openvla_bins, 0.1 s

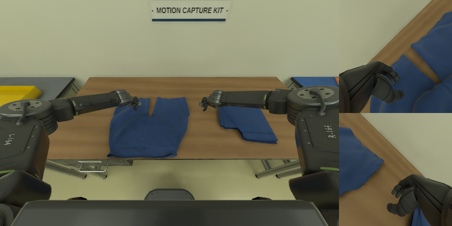R 226 -33 749, 0 63 77, 0 -77 63, 22, tips 13 22 104, 18 57 105, 4 56 105, -10 57 102, -23 59 91. L -219 -36 748, 0 63 78, 0 78 -63, 22, tips 12 -22 104, 20 -57 105, 5 -57 105, -9 -34 55, -18 -33 50. Base. Head 0 52. Camera 1440, 0 -62 -79

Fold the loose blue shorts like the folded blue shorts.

129 127 129 128 128 128 70 128 128 128 128 128 128 128 128 128 128 128 128 128 128 128 128 127 129 128 128 128 70 128 128 128 128 128 128 128 128 128 128 128 128 128 128 128 128 128 128 128 128
